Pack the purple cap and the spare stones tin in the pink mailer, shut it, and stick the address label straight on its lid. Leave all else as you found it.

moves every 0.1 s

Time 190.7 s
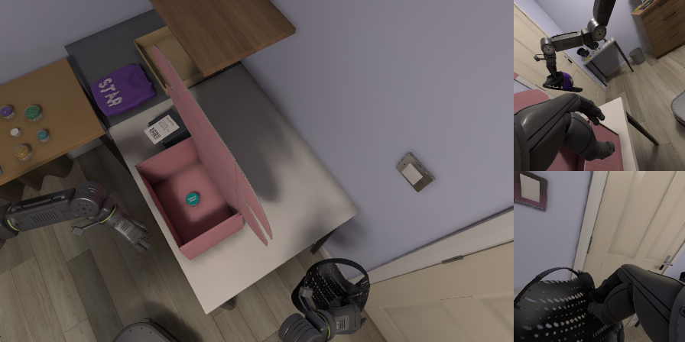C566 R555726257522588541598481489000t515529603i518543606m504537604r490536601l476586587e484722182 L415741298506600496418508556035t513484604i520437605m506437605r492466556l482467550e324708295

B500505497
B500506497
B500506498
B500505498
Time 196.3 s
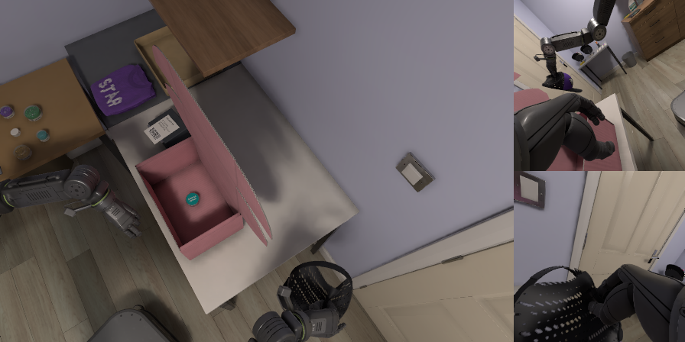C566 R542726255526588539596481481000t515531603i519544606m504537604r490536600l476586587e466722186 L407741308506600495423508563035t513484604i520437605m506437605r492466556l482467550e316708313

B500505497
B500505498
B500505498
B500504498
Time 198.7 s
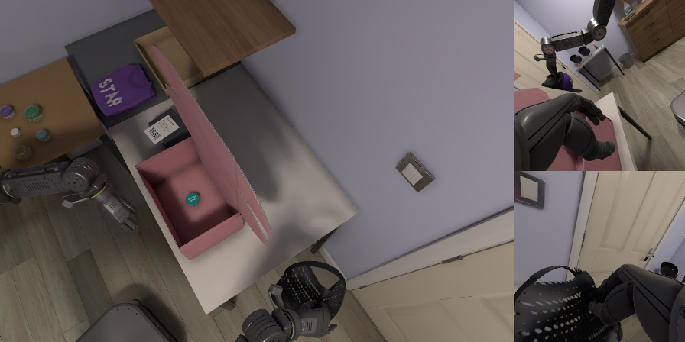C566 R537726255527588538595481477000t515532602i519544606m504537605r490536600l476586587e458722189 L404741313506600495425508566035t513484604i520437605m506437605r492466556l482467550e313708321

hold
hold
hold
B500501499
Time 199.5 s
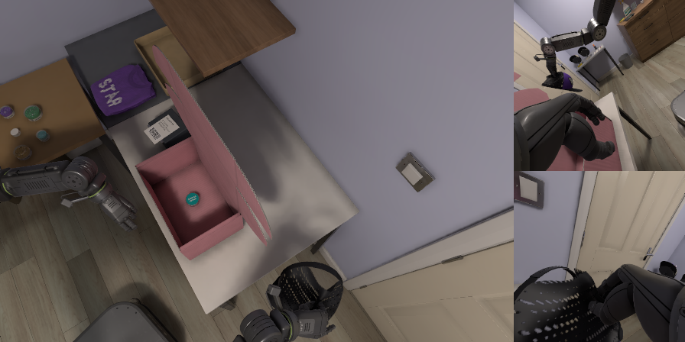C566 R536726255527588538595481477000t515532602i519544606m504538605r490536600l476586587e457722189 L404741313506600495426508566035t513484604i520437605m506437605r492466556l482467550e313708322

B500503499
B500503498
B500503498
Ri496475487 B500503498
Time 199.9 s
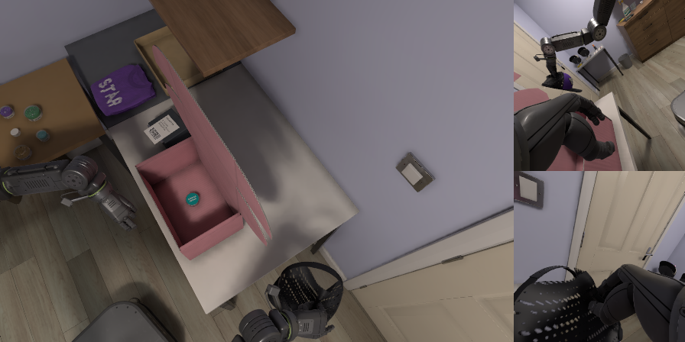C566 R536726255527588538595481476000t515532602i519545606m504538605r490536600l476586587e456722189 L404741314505600495426508567035t513484604i520437605m506437605r492466556l482467550e313708323

B500504498
B500504498
B500505498
B500505498
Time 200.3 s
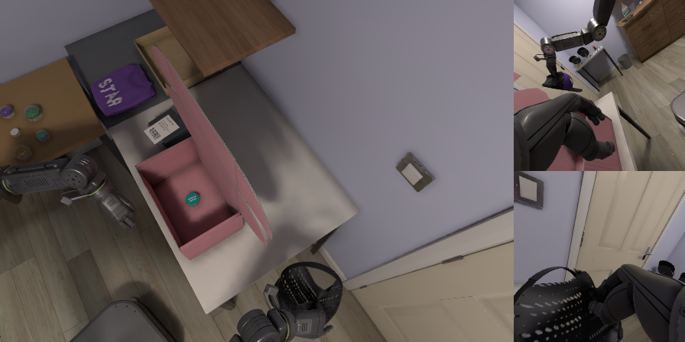C566 R535726255528588538595481476000t515532602i519545606m504538605r490536600l476586587e455722190 L403741315505600495426508567035t513484604i520437605m506437605r492466556l482467550e312708324

B500505497
B500505497
B500505497
B500505497
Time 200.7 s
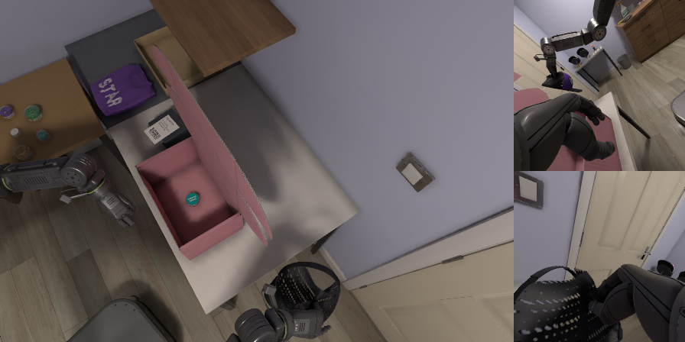C566 R534726254528588538595481475000t515532602i519545606m504538605r490536600l476586587e453722190 L402741316505600495427508568035t513484604i520437605m506437605r492466556l482467550e312708326

B500505497
B500505497
Rt502526486 B500505497
B500506497
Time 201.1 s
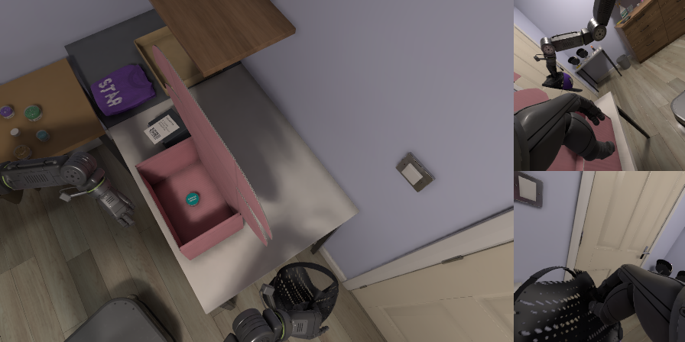C566 R533726254528588537595481474000t515532602i519545606m504538605r490536600l476586587e451722191 L402741317505600495428508569035t513484604i520437605m506437605r492466556l482467550e311708328

B500506497
B500506497
B501505497
B501505497
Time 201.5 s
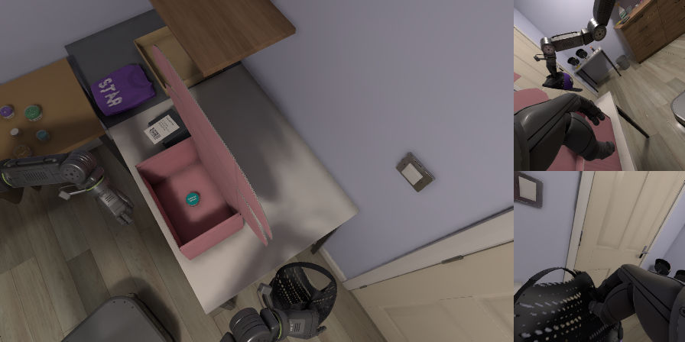C566 R531726254529588537594481473000t515532602i519545606m504538605r490536600l476586587e450722192 L401741318505600495428508569035t513484604i520437605m506437605r492466556l482467550e311708330

B500505497
B500506498
B500506498
B500505497
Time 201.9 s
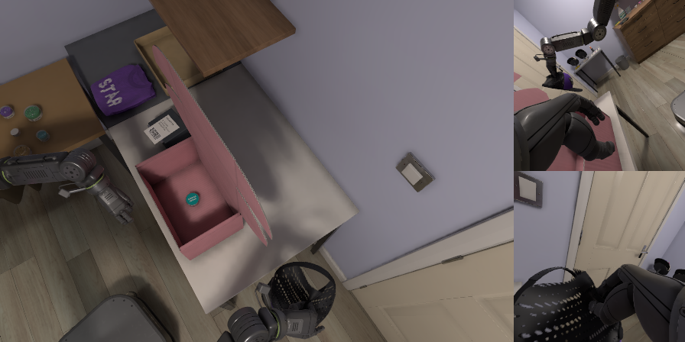C566 R530726255529588537594481473000t515532602i519545606m503538605r490536600l476586587e448722193 L400740319505600495429508570035t513484604i520437605m506437605r492466556l482467550e310708332

B500504497
B500504498
B500505498
B500504497
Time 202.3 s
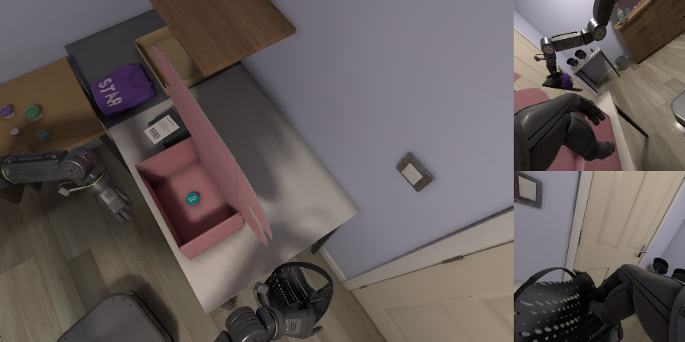C566 R529726254529588537594481472000t515532602i519545606m503538605r490536600l476586587e446722193 L400741320505600495429507570035t513484604i520437605m506437605r492466556l482467550e309708333

B500504498
B500504498
B500504498
hold
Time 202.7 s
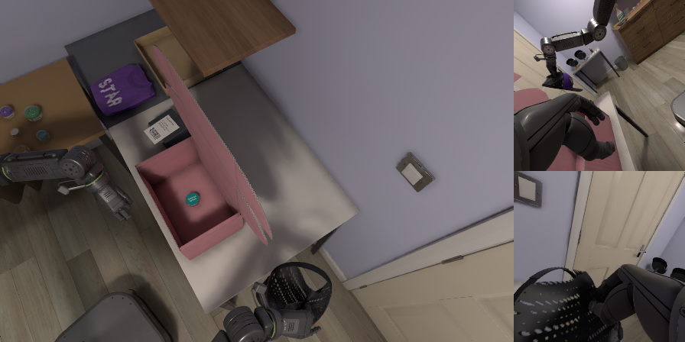C566 R528726254529588537594481471000t514532602i519545606m503538605r490536600l476586587e445722193 L399741321505600494430508571035t513484604i520437605m506437605r492466556l482467550e309708335

B500502499
B500502499
B500502499
B500502499
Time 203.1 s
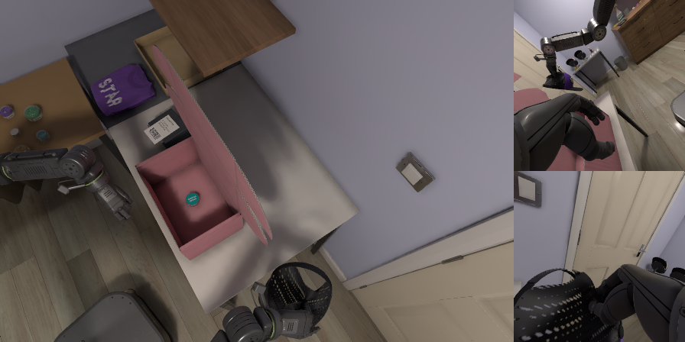C566 R528726254529588536594481471000t514532602i519545606m503538605r490536600l476586587e445722194 L399741321505600494430508571035t513484604i520437605m506437605r492466556l482467550e309708335

hold
hold
hold
B500501499
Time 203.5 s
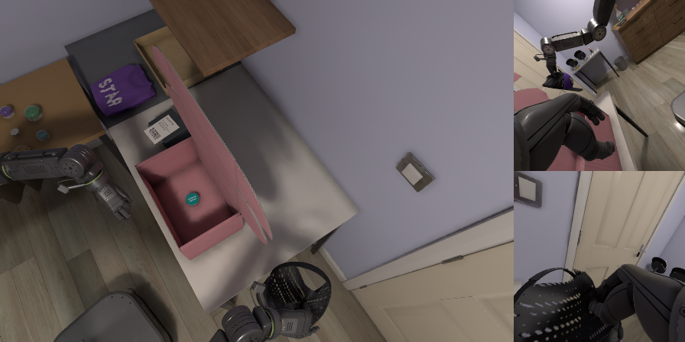C566 R528726254530588536594481471000t514532602i519545606m503538605r490536600l476586587e444722194 L399741321505600494430508571035t513484604i520437605m506437605r492466556l482467550e309708336

B500504498
B500506497
B500507496
B500506497
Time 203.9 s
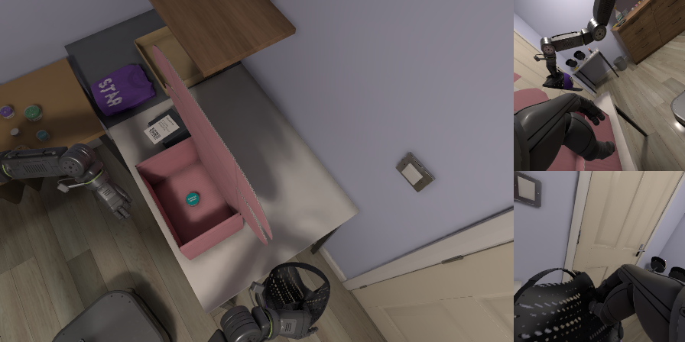C566 R527726254530588536593481470000t514532602i519545606m503538605r490536600l476586587e443722194 L398741322505600494431508572035t513484604i520437605m506437605r492466556l482467550e308708337

hold
hold
hold
B500501499
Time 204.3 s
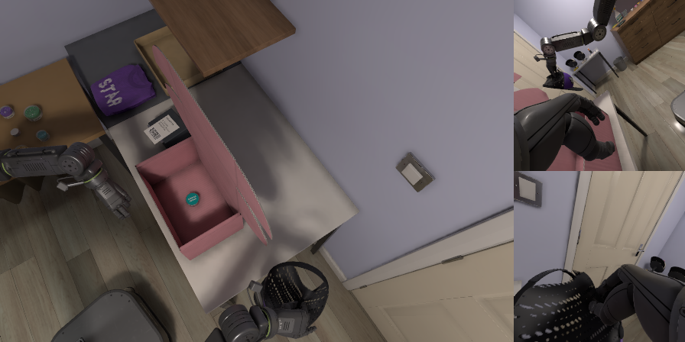C566 R526726254530588536593481470000t514532602i519545606m503538605r490536600l476586587e442722195 L398741323505600494431508572035t513484604i520437605m506437605r492466556l482467550e308708338

hold
B500502499
B500502499
B500503499
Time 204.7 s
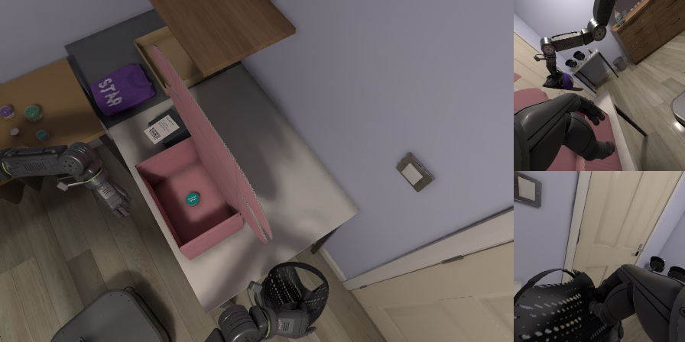C566 R526726254530588536593481470000t514532602i519545606m503538605r490536601l476586587e442722195 L398741323505600494431508572035t513484604i520437605m506437605r492466556l482467550e308708339

B500503498
B500503498
B500503498
B500504498
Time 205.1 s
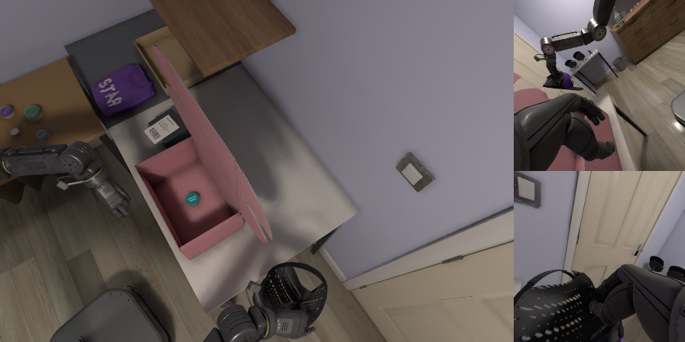C566 R525726254530588536593481469000t514532602i519545606m503538605r490536601l476586587e441722195 L398741324505600494431508572035t513484604i520437605m506437605r492466556l482467550e308708340

B500504498
B500504498
B500504498
B500505498
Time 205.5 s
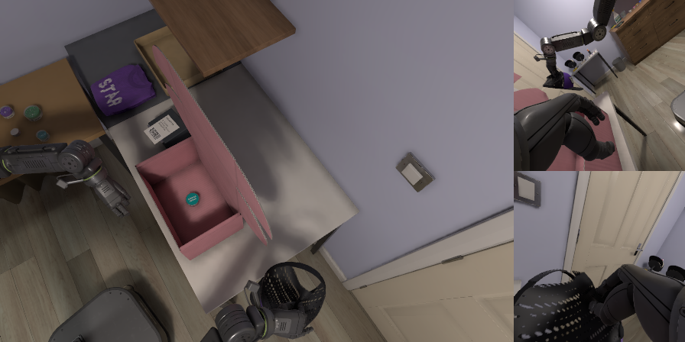C566 R524726254530588536593481469000t514532602i519545606m503538605r490536601l476586587e439722196 L397741324505600494432508573035t513484604i520437605m506437605r492466556l482467550e307708341

B500505497
B501505497
B501505497
B500505497
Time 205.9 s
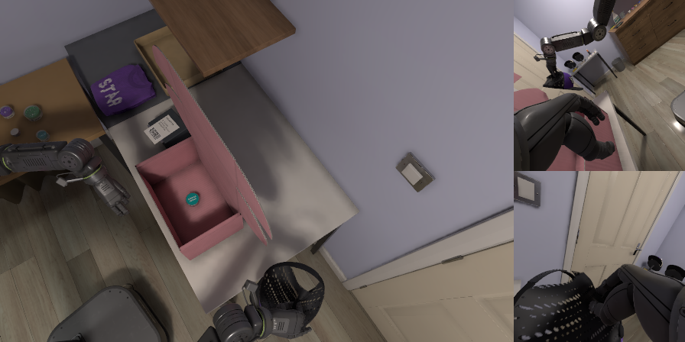C566 R523726254531588535593481468000t514532602i519545606m503539605r490536601l476586587e438722197 L397741326505600494432508573035t513484604i520437605m506437605r492466556l482467550e307708343

B500505497
B500506497
B500506497
B500506497
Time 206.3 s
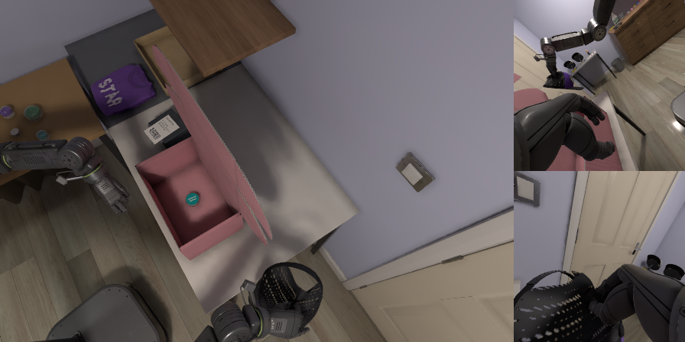C566 R522726254531588535592481467000t514532602i519545606m503539605r490536601l476586587e436722197 L396740326505600494433508574035t513484604i520437605m506437605r492466556l482467550e307708345

B500505497
B500505497
B500505497
B500506497
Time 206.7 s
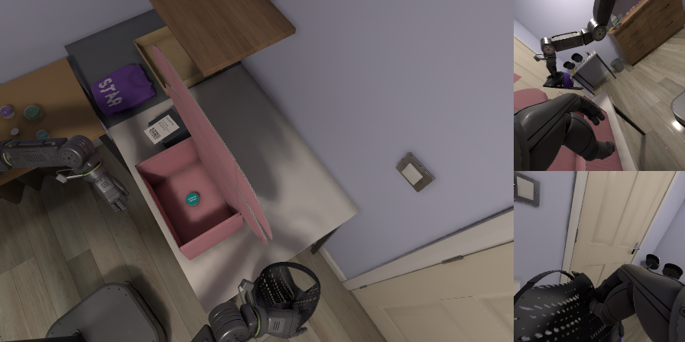C566 R521726254531588535592481466000t514532602i519545606m503539606r490536601l476586587e434722198 L396741328505600494434508575035t513484604i520437605m506437605r492466556l482467550e306708347

B500506497
B500505498
B500505498
B500505497
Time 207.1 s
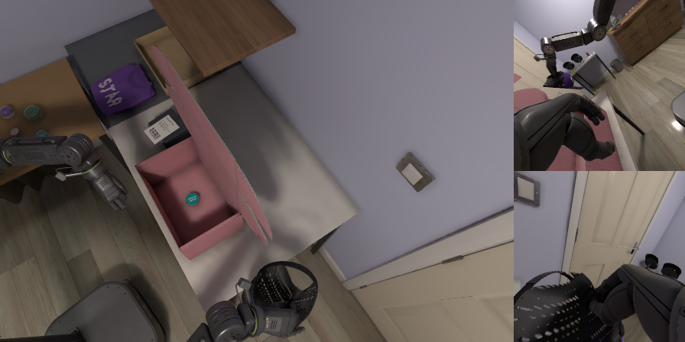C566 R519726255532588535592481465000t514533602i519545606m503539606r490536601l476586587e433722199 L395741329505600494434508575035t513484604i520437605m506437605r492466556l482467550e306708349

B500505497
B500504498
B500504498
B500504498
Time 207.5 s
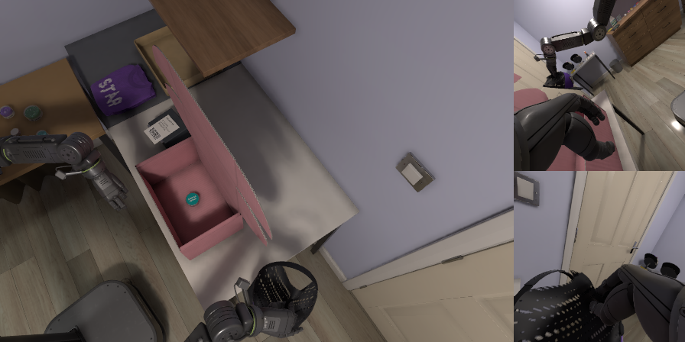C566 R518726255532588534592481465000t514533602i519545606m503539606r490537601l476586587e431722200 L394741330505600494435508575035t513484604i520437605m506437605r492466556l482467550e305708350

B500504498
B500503498
B500503498
B500503498
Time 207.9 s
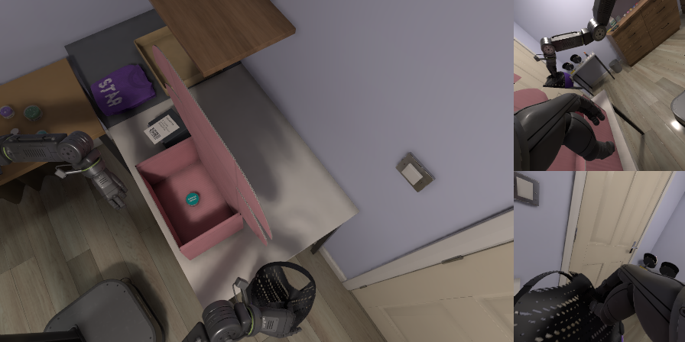C566 R518726255532588534591481464000t513533602i519545606m503540606r490537601l476586587e430722200 L394741331505600494435508576035t513484604i520437605m506437605r492466556l482467550e305708351

B500503499
hold
B500502499
hold
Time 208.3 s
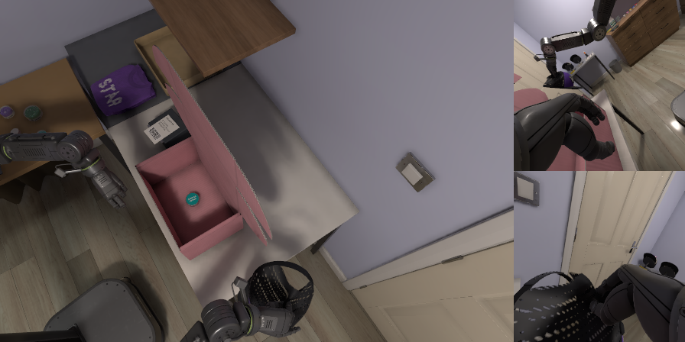C566 R517726255532588534591481464000t513533602i519545606m503540606r490537601l476586587e429722201 L394741331505600494436508576035t513484604i520437605m506437605r492466556l482467550e305708352

hold
hold
hold
B500501500
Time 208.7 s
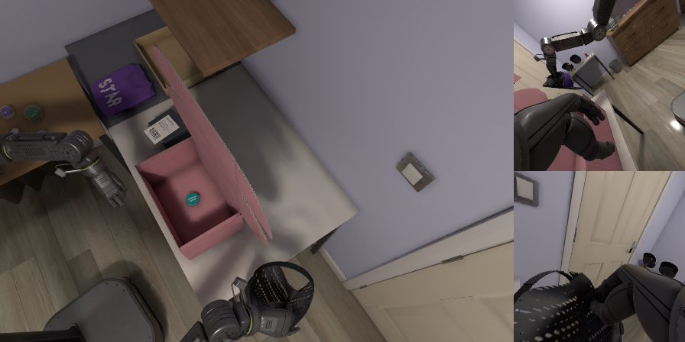C566 R517726255532588534591481464000t513533602i519545606m503540606r490537601l476586587e429722201 L394741331505600494436508576035t513484604i520437605m506437605r492466556l482467550e305708352

hold
hold
hold
B500501499
